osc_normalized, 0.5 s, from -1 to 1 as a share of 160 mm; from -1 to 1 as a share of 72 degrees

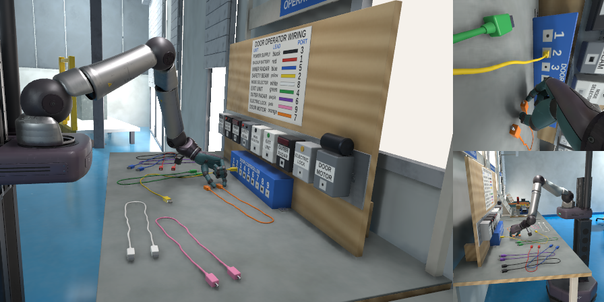R 587 185 14, 18 -71 -68, 97 24 0, 15, tips 16 26 124, 15 69 125, 6 43 74, -10 40 66, -21 39 59. Base. Camera 227 -926 392, 32 92 -21, 95 -31 6

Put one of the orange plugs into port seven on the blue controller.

[0.000, 0.000, 0.000, -0.001, 0.001, -0.007, 0.84, 0.001, 0.025, 0.000, 0.003, -0.047, 0.001, 0.000, 0.000, 0.000, 0.000, 0.000, 0.000, 0.000, 0.000, 0.000, 0.000, 0.000, 0.000]
